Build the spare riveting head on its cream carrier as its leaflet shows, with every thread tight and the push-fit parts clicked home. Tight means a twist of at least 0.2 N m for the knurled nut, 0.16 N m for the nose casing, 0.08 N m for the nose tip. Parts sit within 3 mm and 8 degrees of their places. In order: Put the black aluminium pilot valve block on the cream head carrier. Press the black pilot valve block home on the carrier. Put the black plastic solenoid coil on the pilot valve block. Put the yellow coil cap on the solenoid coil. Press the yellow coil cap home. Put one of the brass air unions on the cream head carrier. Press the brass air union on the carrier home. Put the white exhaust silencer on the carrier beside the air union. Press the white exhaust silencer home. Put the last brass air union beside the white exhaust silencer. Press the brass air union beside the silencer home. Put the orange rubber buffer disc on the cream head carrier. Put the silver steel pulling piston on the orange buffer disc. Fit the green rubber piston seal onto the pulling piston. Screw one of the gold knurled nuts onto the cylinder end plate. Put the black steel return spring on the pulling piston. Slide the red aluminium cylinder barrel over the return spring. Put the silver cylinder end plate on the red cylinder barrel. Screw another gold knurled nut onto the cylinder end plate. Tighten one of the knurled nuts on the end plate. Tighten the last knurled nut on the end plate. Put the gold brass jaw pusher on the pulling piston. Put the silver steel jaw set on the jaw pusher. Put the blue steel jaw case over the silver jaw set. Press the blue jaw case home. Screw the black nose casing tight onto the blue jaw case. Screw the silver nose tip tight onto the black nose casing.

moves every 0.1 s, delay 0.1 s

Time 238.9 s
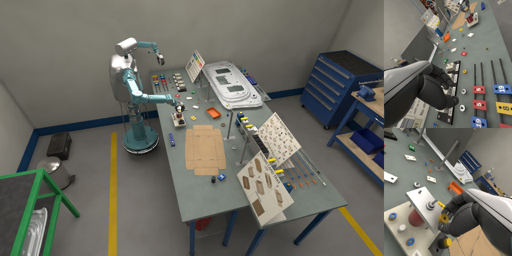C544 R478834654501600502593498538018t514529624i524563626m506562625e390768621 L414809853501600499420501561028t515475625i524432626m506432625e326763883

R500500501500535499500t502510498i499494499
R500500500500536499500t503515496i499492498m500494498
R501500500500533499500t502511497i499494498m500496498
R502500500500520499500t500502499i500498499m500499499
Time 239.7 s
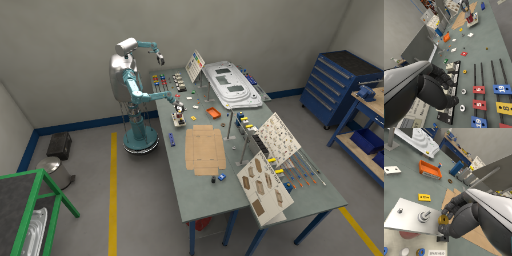C544 R479834654502600500598498483024t513524625i524564625m506563625e392770622 L414809853501600499420501561028t515475625i524432626m506432625e326763883

R511500500500500502500t501497499i500508500m500508500
R513500504499500502500t503494499i500511500m500512500
R514500508t504496499e514507508
R515500507500500501500
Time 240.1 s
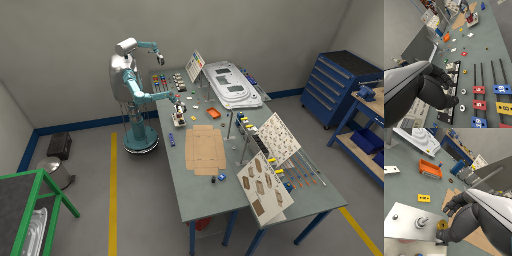C544 R483834655500600500599500483050t513510624i524575625m506574625e396773624 L414809853501600499420501561028t515475625i524432626m506432625e326762883

R514500504t505506500
R515500498t502509500
R515500493t500511500
R510500489t498510500
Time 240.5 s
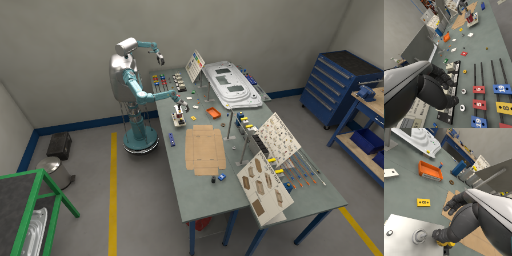C544 R490833655499600500598501483045t520516624i524576625m506576625e400775627 L414809853501600499420501561028t515475625i524432626m506432625e326762883

R504500487t496507500
R496500487t496503500
R490501490t496501500
R485501494t497498500
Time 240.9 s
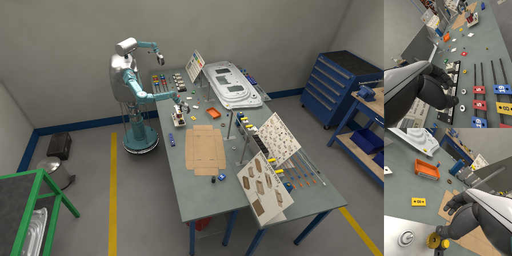C544 R488833651499600500598501483038t516523624i524576625m506576625e398774626 L414809853501600499420501561028t515475625i524432626m506432625e326762883

R483501498t498495500
R485501502t499491501
R489501507t501488501
R494501511t502489501
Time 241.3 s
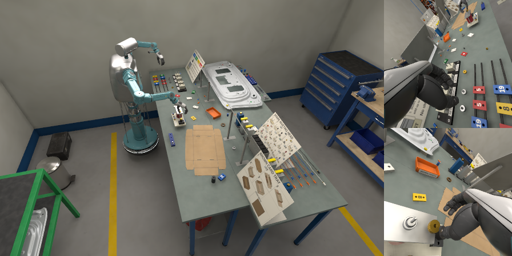C544 R483833650499600499598500483041t511520624i524576625m506576625e394771623 L414809853501600499420501561028t515475625i524432626m506432625e327762883

R499501513t504491501
R504501513t506495501
R508500512t507499501
R511500509t507503500
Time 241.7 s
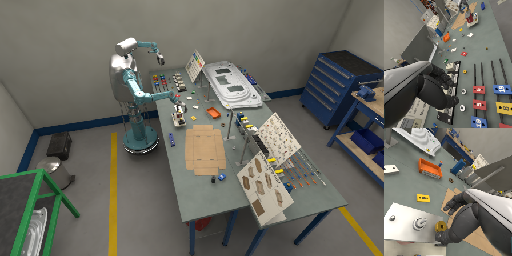C544 R483834655499600500599501483053t513508625i524576625m506576625e396773625 L414809853501600499420501561028t515475625i524432626m506432625e326762883

R513500505t505506500
R515500500t503509500
R515500494t500511500
R511500489t498511500
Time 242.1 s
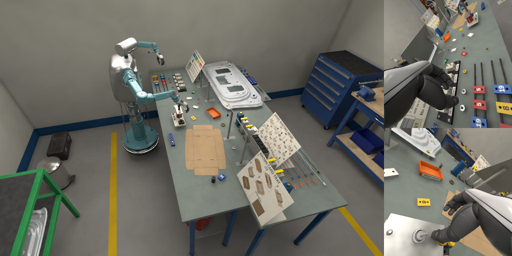C544 R489834656499600500598501483050t521512625i524576625m506576625e400775627 L414809853501600499420501561028t515475625i524432626m506432625e326762883

R505499487t495509499
R497500487t494505499
R490500490t494502499
R485500494t496497500
